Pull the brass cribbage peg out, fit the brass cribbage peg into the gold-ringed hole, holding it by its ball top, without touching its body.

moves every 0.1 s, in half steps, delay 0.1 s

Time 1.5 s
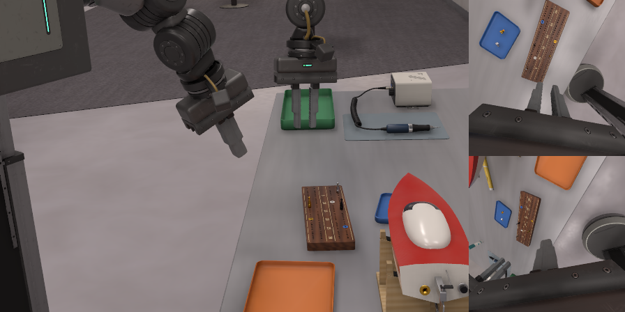C519 R499596514534591524420541457000e420502479 L527600555495599486400495495018e513506621

R606550496513520483500 L501548447491540499500e503542453
R602558495515520482500 L500552451491540499500e502546457
R597562495515520482500 L500554458491538499500
R583564495514520485500 L499554466493538498500
R563562500513520483500 L497550478493540498500
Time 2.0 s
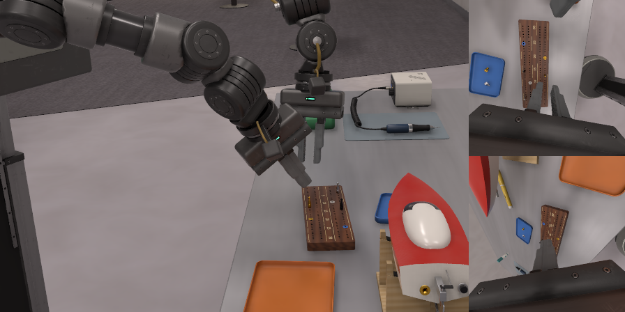C519 R525611512550582527420556477000e429527488 L527613542490598481405496530018e514516609

R542550500513518483500 L498538488491540499500e499534485
R525538500515520482500 L498526494491540499500e503528497
R512526498512516485500 L497518497493532498500
R506516498509512490500 L499510498495520497500
R501510502504506494500 L498508501497512499500
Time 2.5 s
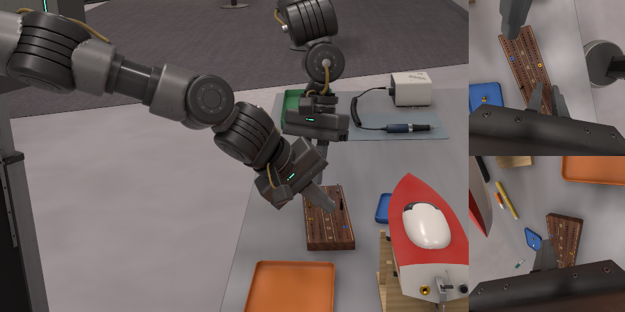C519 R533622512564572527426567496000e430545493 L527621540485597479419500559018e514523605

hold
hold
hold
hold
R496512501 L497508499
R495526504 L495520497
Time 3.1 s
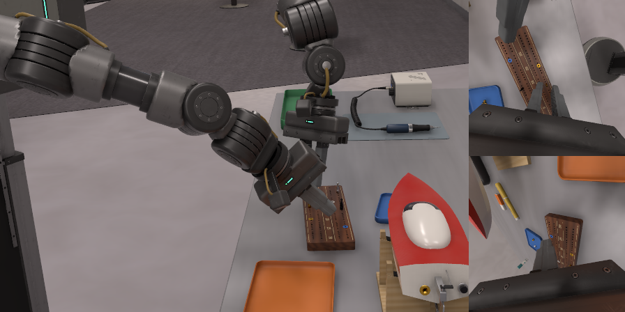C519 R533622512566571527427568498000e429547492 L527622540484597479421501561018e514524605

R496534506 L495526497
R499534503 L497524497
R498528501 L499518498
R498522501 L497514499
R498514501 L498508501
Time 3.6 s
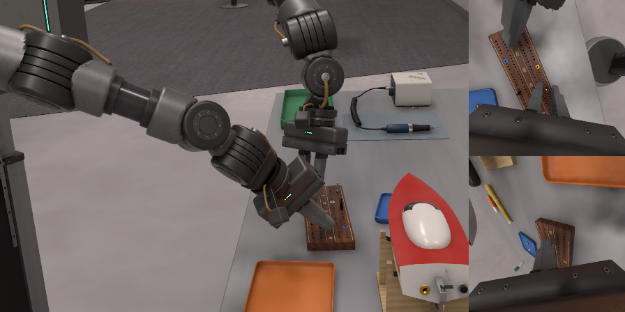C519 R533630512566571527427568498000e429553495 L526627539484597479421500561018e513528603

R500510500 L498504501
R500506500 L500502500
hold
hold
hold
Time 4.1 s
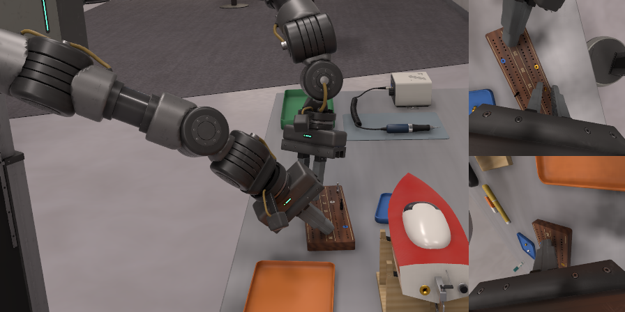C519 R533631512566570527427569498000e429555497 L526628539484597479421501561018e513529603

hold
hold
L502500499
L504500499501500502482
hold
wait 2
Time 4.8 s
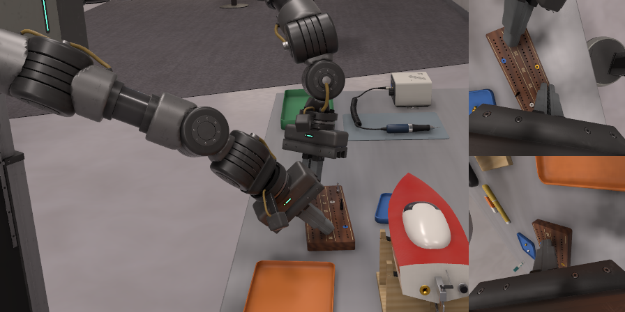C519 R533631512566570527427569498000e429555496 L526628539484596479421500561003e513529603

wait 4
L501502497
hold
hold
hold
L502496499
L502490499
L502482499
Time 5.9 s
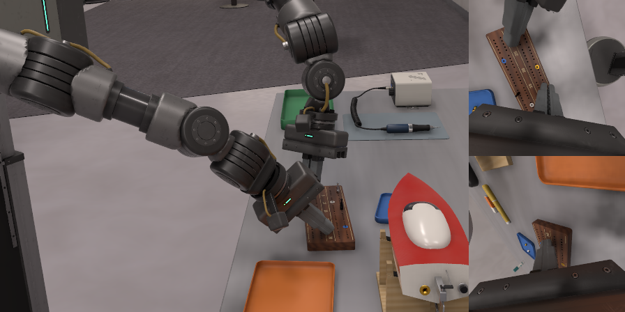C519 R533631512566570527427569498000e429555496 L526628539484597479421500561002e513529603

R500504500 L501478497
R500488500 L501478489
R498466501 L499484477
R494436496 L497490459
R482420491500500500518 L495496447
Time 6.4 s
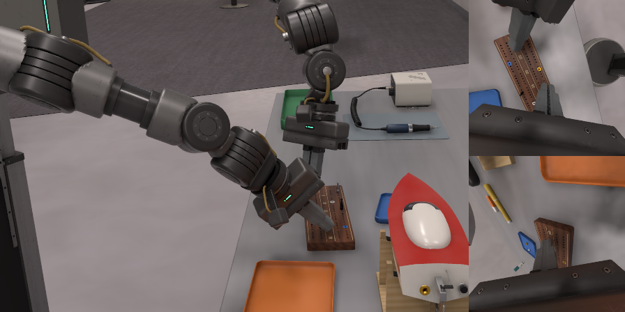C519 R533628513566571526427568498000e429552494 L526623537484596479421500561002e513526602

R465422484 L496502451
R451438481 L496506463499500498500
R451458481 L500510481
R459478486 L500512494
R476492491
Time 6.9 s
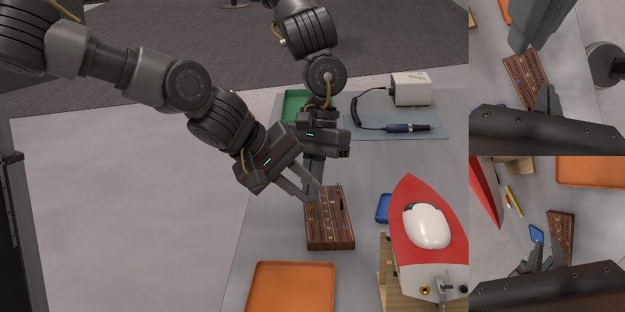C519 R524612509566570526427569498018e424534477 L526624527484597479421500561002e510528592

L500506500
hold
hold
hold
hold
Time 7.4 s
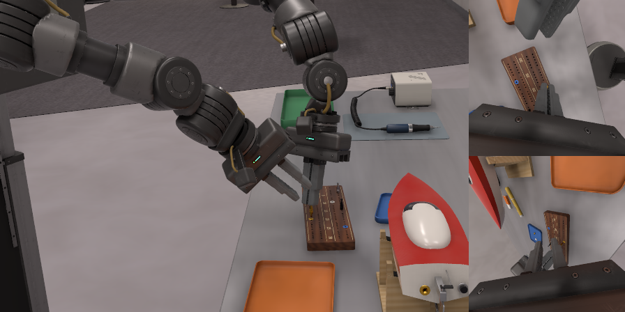C519 R521611508566571526427568498018e422532473 L526625527484597479421500561002e509529591

hold
L500498500
hold
L498498501
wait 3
L500500500
L500502500
L501506502
L501506502
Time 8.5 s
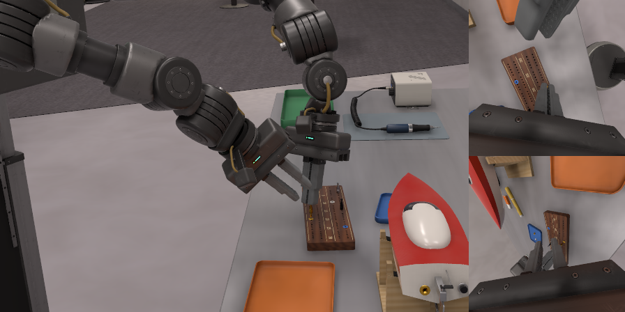C519 R521611508566571527427568498018e422532473 L526625527484597479421500561002e510529592

L500506500
L497508499
L497510499
L498510501
L500510500
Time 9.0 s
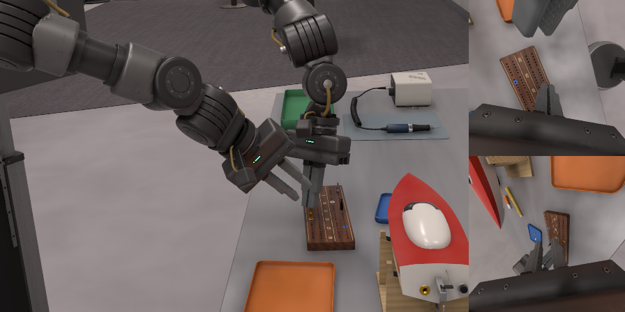C519 R521611508566571527427568498018e422532473 L526627527484597479421500561002e509530591

L500508500
L500506500
hold
R500500500
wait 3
L500502500500500500516
hold
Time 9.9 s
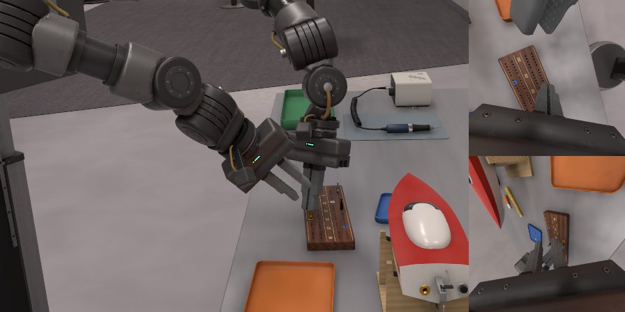C519 R521611508566571526427569498018e422532473 L526628527484596479421500561002e509531591

hold
hold
hold
L498488501
L500474500
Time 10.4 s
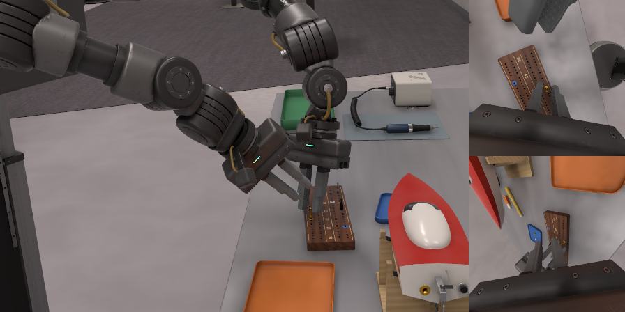C519 R521611508566571527427568498018e422532473 L526628527484596479421500561018e509531591

L500456500
L500442500e501456508
L500430500e498446507
L498432501
L498446501
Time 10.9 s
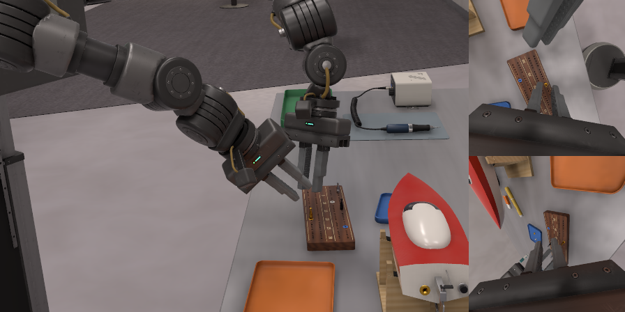C519 R521611508566571527427568498018e422532473 L526617527484596479421501561018e510523593

L500462500
L501482502
L500492500
hold
hold
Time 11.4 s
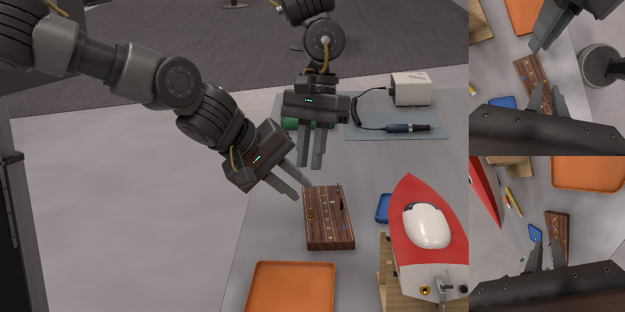C519 R521611508566571527427568498018e422532473 L526608527484596479421501561018e510517595

hold
hold
hold
hold
hold
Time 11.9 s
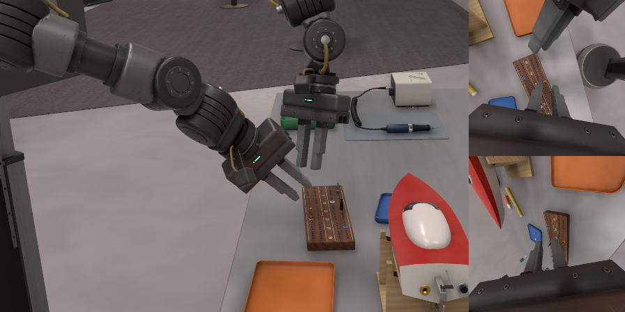C519 R521611508566571527427568498018e422532473 L525608527484596479421500561018e510517595

L500500500
hold
hold
hold
hold
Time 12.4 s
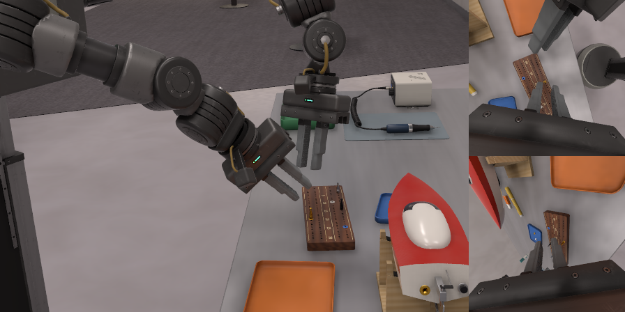C519 R521611508566571527427568498018e422532473 L526608527484596479421500561018e510517595

done
